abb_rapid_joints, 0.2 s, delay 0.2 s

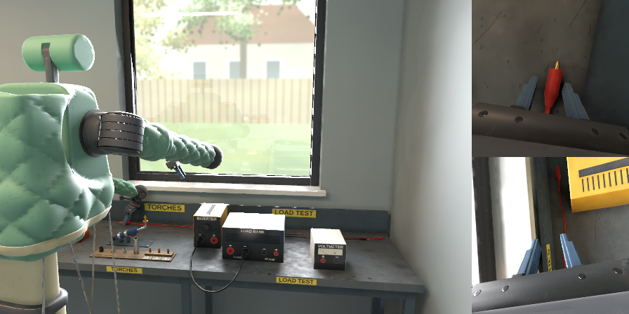R joints 74 13 -80 72 -135 102 -51, 962 -17 315, 27 -41 -87, -94 -29 -16, 35. L joints 62 28 -88 59 -125 87 -41, 904 337 21, -9 44 -89, 98 19 0, 43. Torso joints 897. Base. Camera -909 -941 762, 94 30 -16, 31 -95 0
T_ROB_R: MoveAbsJ [74.1,13.4,-79.5,71.8,-134.7,101.9,-51.5], vmax, fine, tool0;
T_ROB_R: g_MoveTo 35.1;
T_ROB_L: MoveAbsJ [62.3,28.2,-88.5,58.9,-124.8,87.1,-41.0], vmax, fine, tool0;
T_ROB_L: g_MoveTo 43.2;
Set_torso [896.5];
Set_base [0.0,0.0,0.0];

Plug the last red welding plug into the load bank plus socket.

T_ROB_R: MoveAbsJ [74.1,13.3,-79.6,71.7,-134.7,101.9,-51.5], vmax, fine, tool0;
T_ROB_L: MoveAbsJ [62.2,28.1,-88.5,58.5,-124.8,86.8,-41.2], vmax, fine, tool0;
T_ROB_L: g_MoveTo 3.2;
